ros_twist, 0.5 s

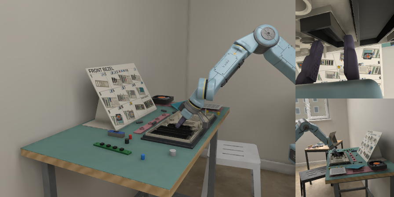R 677 -75 34, 50 -25 -83, 46 89 1, 34. Base. Camera 806 896 352, 0 -98 -21, -100 0 0

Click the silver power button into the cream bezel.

twist: {linear: {x: 0.002, y: 0.010, z: 0.040}, angular: {x: 0.00, y: 0.00, z: 0.00}}
gripper: {position: 0.032}
cmd_vel: {linear: {x: 0.000, y: 0.000}, angular: {z: 0.000}}
